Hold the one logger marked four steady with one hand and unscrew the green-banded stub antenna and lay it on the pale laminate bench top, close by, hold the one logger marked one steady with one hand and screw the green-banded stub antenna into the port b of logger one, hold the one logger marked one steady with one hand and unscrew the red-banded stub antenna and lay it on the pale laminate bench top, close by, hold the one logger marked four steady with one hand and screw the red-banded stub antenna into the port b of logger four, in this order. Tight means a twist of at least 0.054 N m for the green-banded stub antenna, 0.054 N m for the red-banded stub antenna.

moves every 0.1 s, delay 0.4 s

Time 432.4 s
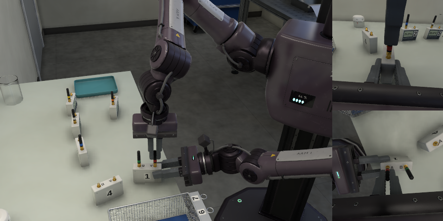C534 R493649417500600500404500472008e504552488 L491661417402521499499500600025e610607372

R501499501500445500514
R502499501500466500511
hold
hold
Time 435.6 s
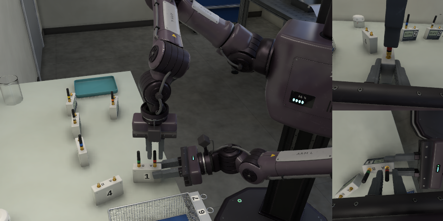C534 R493649417500600500597500477019e499559489 L491661417402521499499500600025e610607372

hold
R501499500
hold
hold
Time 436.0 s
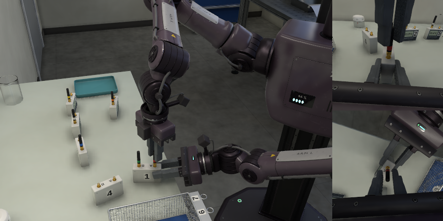C534 R493649417500600500554500416019e498560489 L491661417402521499499500600025e610607372

hold
hold
R501499500500476501500
R501499500500451501500
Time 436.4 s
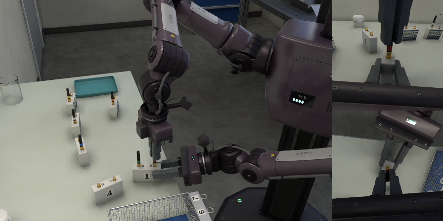C534 R493649417500600500546500411007e498561489 L491661417402521499499500600025e610607372

R502499501500442500500
R502499501500441500500
R501499500500441500500
R502499500500442500500
R502499500500442500500
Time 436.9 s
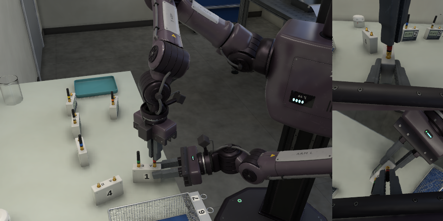C534 R493649417500600500588500452008e500558489 L491661417402521499499500600025e610607372

R502499500500441500500
R502499500500441500500
R502499501500441500500e502497498
R502499501500442500500
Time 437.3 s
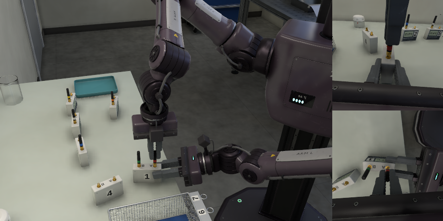C534 R493649417500600500592500538008e503554488 L492661417402521499499500600025e610607372

R502499501500442500500e498502498
R503499501500441500500
R502499500500441499500e498503498
R502499501501442500500
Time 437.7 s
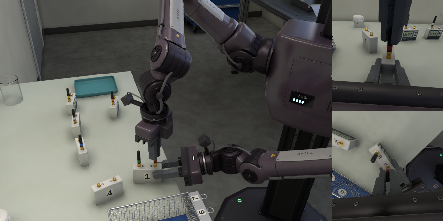C534 R493649417500600500538500593008e505551487 L492661417402521499499500600025e610607372

R502499501500442500500e498502498
R503499501500441500500e498502498
R502500501500441500500e498503498
R502499501501441500500e500501497
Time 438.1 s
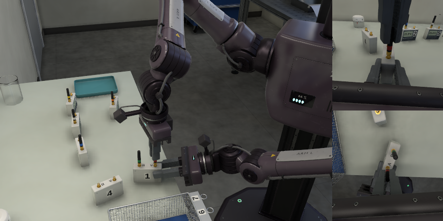C534 R493649417500600500451500587008e505551487 L492661417402521499499500600025e610607372

R501499501501442500500e498502497
R501499501500442500500
R501499502500441500500e500500498
R502499502501441501500e499501497
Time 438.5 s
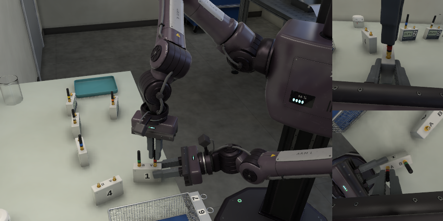C534 R493649417500600500401500516008e505551487 L492661417402521499499500600025e610607372

R501499501501442501500
R501499501501442500500
R501499501500445500515
R501499501500466501511
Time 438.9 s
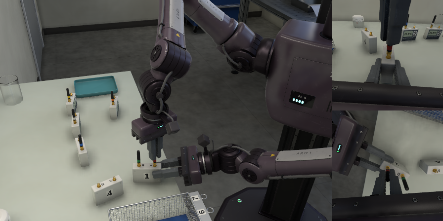C534 R493649417500600500434499425008e505551487 L491661417402521499499500600025e610607372

hold
R501499501500499500500
R501499500500504500500
R501499500500525500500
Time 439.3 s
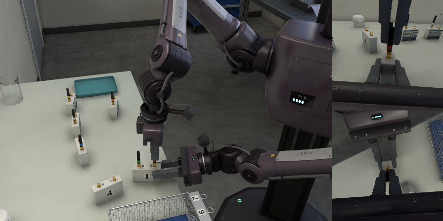C534 R493649417500600500502500400011e508547486 L491661417402521499499500600025e610607372

R502499500500546500500e489512501
R501499501500556500500
R501499501500558500500
R502499500500558500500
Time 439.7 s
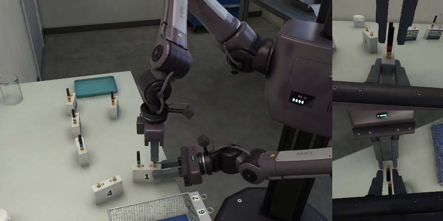C534 R493649417500600500486500401019e508548486 L491661417402521499499500600025e610607372

R502499500500558500500
R501499501500558500500
R501499501500558500500
R501499500500557500500e492512499
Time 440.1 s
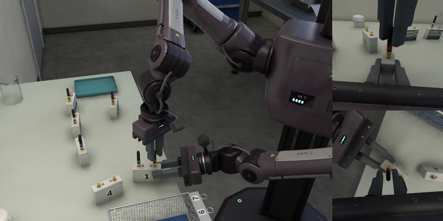C534 R493649417500600500422500438019e504552488 L491661417402521499499500600025e610607372

R501499500500557501500
R501500501500558501500e500500497
R502499501500558500500
R502498500500558500500e501498498
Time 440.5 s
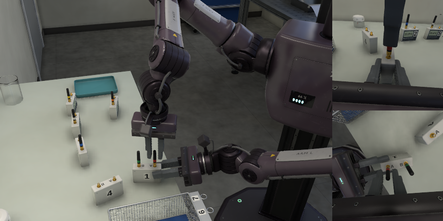C534 R493648417500600500402500521019e501556489 L491661417402521499499500600025e610607372

R501499500500558500500
R501499500500558500500e498502498
R501500501500558500500e501498498
R501499501500558500500
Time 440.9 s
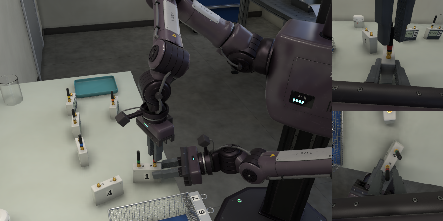C534 R493649417500600500454500589019e500558489 L491661417402521499499500600025e610607372

R502498500500557500500e499501499
R502499500500557500500e501498498
R501499501500558500500
R501499501500558500500e500499498
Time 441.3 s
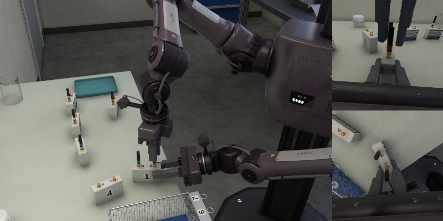C534 R493649417500600500551500586019e500558489 L491661417402521499499500600025e610607372

R501499500500558500500
R502499500500558500500e499501497
R502500501500558500500e502498497
R501499501500558500500
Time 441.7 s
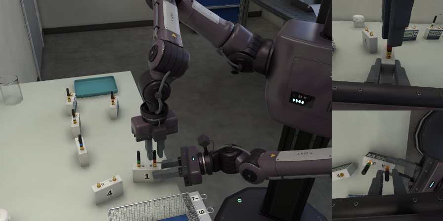C534 R493649417500600500596500526019e500559489 L491661417402521499499500600025e610607372

R501499500500554500482
R501499500500533500500
hold
hold
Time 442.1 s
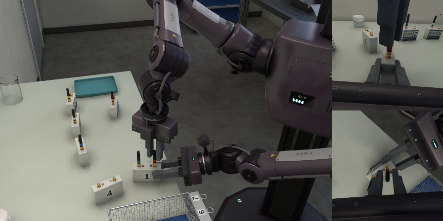C534 R493649417500600500581500442019e500558489 L491661417402521499499500600025e610607372

R502499501500500500500
hold
hold
hold
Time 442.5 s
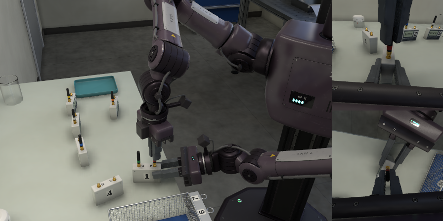C534 R493649417500600500552500414008e499560489 L491661417402521499499500600025e610607372

R501499501500476500500
R501499501500452500500
R501499500500444501500
R502499500500443501500
R502499501500443500500
R502499501500443500500
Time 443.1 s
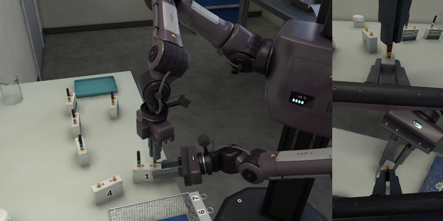C534 R493649417500600500572500430007e500558489 L491661417402521499499500600025e610607372

R502499501500443500500
R502499500500443500500
R502499500500443500500e502496496
R502499501500443500500
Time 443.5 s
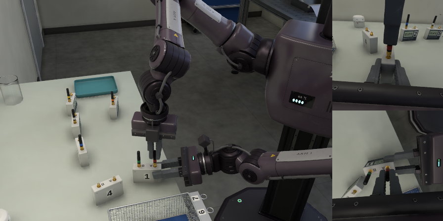C534 R493649417500600500600500510007e503554488 L491661417402521499499500600025e610607372

R502499501500443500500e498502498
R502499501500443500500
R502499501500444500500e498502498
R502499501500444500500e498502498
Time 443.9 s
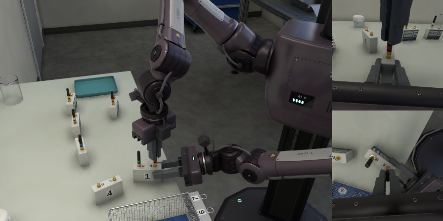C534 R493649417500600500556500583007e505551487 L492661417402521499499500600025e610607372

R502499501500443500500e498503497
R502499501500443500500e499501497
R502499501501443500500e500500497
R502499501501443500500e499501497
